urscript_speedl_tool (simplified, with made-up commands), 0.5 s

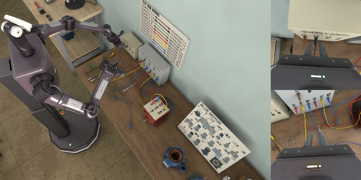R -100 1323 885, 54 80 25, 41 0 -91, 23. L -107 1418 1240, 41 86 30, 59 0 -80, 23. Base. Camera 1520, 0 87 49, 100 0 0

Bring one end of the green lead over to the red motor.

right: speedl(in_tool([-0.062, -0.079, 0.018, 0.08, -0.05, -0.23]), a=5)
right: rq_move(201)
left: speedl(in_tool([-0.025, -0.032, -0.145, 0.00, 0.00, 0.00]), a=5)
left: rq_move(201)
set_base([0.000, 0.000, 0.000])
